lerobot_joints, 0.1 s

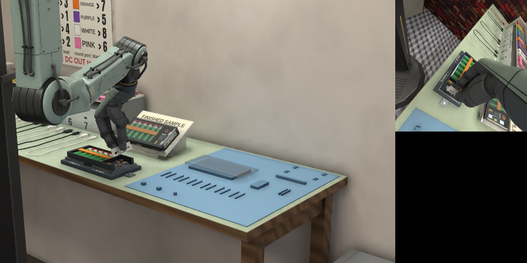R joints -78 -7 112 20 -94 -75, 100 347 79, 28 -3 -96, -86 42 -27, 0, tips 19 48 148, 31 65 150, 8 65 149, -14 51 67. Torso joints 800. Camera 739 -1201 596, -25 93 -28, 96 26 0
{"j1.pos": -77.8, "j2.pos": -7.1, "j3.pos": 111.9, "j4.pos": 19.7, "j5.pos": -94.4, "j6.pos": -75.4, "grip.pos": 0, "thumb_x.pos": 19.3, "thumb_y.pos": 48.3, "thumb_z.pos": 148.2, "index_x.pos": 30.6, "index_y.pos": 64.8, "index_z.pos": 149.9, "middle_x.pos": 7.9, "middle_y.pos": 65.3, "middle_z.pos": 149.1, "ring_x.pos": -13.5, "ring_y.pos": 51.2, "ring_z.pos": 67.1, "t1.pos": 800.2}

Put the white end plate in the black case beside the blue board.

{"j1.pos": -77.7, "j2.pos": -7.2, "j3.pos": 111.5, "j4.pos": 19.8, "j5.pos": -94.1, "j6.pos": -75.5, "grip.pos": 0, "thumb_x.pos": 21.4, "thumb_y.pos": 66.0, "thumb_z.pos": 141.2, "index_x.pos": 28.8, "index_y.pos": 56.3, "index_z.pos": 146.5, "middle_x.pos": 7.4, "middle_y.pos": 58.0, "middle_z.pos": 145.7, "ring_x.pos": -13.5, "ring_y.pos": 51.3, "ring_z.pos": 67.0, "t1.pos": 800.1}
